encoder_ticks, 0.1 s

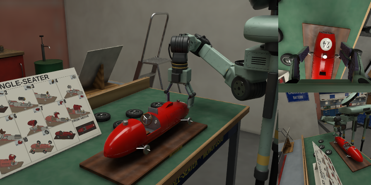R joints 28 111 -64 131 123 -95 13, 444 219 113, 0 -1 -100, -99 -12 0, 92. Torso joints 608. Base. Camera -127 1238 508, 58 -76 -29, -80 -61 -1
2365,3312,1325,3535,3448,966,2191,92,608,0,0,2048

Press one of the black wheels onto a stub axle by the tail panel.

2358,3355,1385,3460,3512,903,2158,92,607,0,0,2048
